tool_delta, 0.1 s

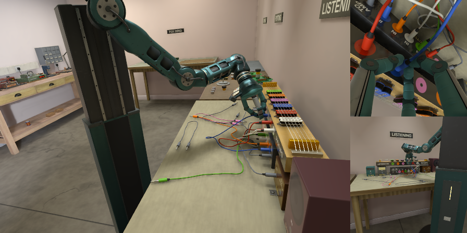R 326 354 801, 36 92 -16, 12 12 99, 7, tips 0 -18 152, 7 4 151, -8 5 150. Base. Camera 505, -4 38 92, 100 10 0

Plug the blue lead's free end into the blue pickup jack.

R493499501500499500505t500523487i476486480m524486482 B500500500
